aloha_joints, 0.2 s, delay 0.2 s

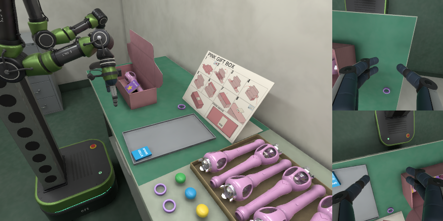R joints 13 -23 131 -29 -102 -107, 299 -299 169, 1 19 -98, 8 98 19, 79, tips 0 -48 146, 12 48 146, -12 48 146. L joints 14 -7 115 -34 -97 -111, 397 350 153, 0 -8 -100, -1 100 -8, 39, tips 0 29 146, 12 -28 147, -12 -28 147. Torso joints 689. Base. Camera 176 -1077 628, 36 73 -58, 90 -44 0
[0.240, -0.129, 2.009, -0.602, -1.698, -1.933, 0.31, 0.000, 0.029, 0.146, 0.012, -0.028, 0.147, -0.012, -0.028, 0.147, 0.236, -0.396, 2.285, -0.507, -1.777, -1.863, 0.63, 0.000, -0.048, 0.146, 0.012, 0.048, 0.146, -0.012, 0.048, 0.146, 0.689, 0.000, 0.000, 0.000]

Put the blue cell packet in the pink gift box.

[0.240, -0.129, 2.009, -0.602, -1.699, -1.933, 0.31, 0.000, 0.029, 0.146, 0.012, -0.028, 0.147, -0.012, -0.027, 0.147, 0.534, -0.281, 2.130, -0.515, -1.531, -2.146, 0.58, 0.000, -0.044, 0.146, 0.012, 0.045, 0.146, -0.012, 0.045, 0.146, 0.689, 0.000, 0.000, 0.000]
